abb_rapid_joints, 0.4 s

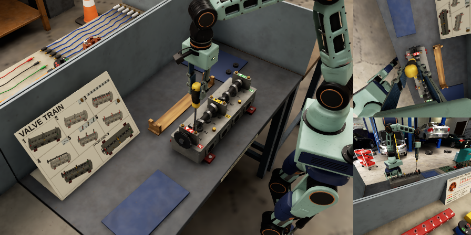R joints 17 19 50 90 -15 78 143, 463 176 363, 1 -1 -100, 95 -31 1, 32. Torso joints 435. Base. Camera 227 1024 1140, 24 -65 -72, -94 -34 0
MoveAbsJ [16.7,18.8,49.9,90.1,-15.2,77.7,142.9], vmax, fine, tool0;
g_MoveTo 31.5;
Set_torso [435.3];
Set_base [0.0,0.0,0.0];

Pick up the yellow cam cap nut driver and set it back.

MoveAbsJ [21.4,12.5,51.9,96.8,-15.9,69.2,130.0], vmax, fine, tool0;
g_MoveTo 21.7;
